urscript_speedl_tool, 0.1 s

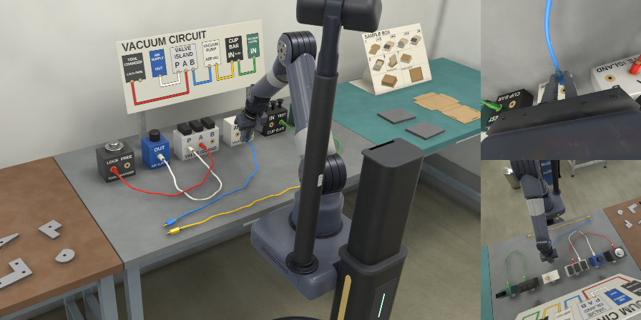R 53 936 1720, -18 94 29, -86 0 -51, 15. Base. Camera 1867, 2 52 86, 100 -4 0

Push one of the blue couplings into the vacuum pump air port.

speedl(in_tool([-0.009, 0.012, 0.021, -0.06, -0.01, -0.09]), a=5)
rq_move(255)
set_base([0.000, 0.000, 0.00])
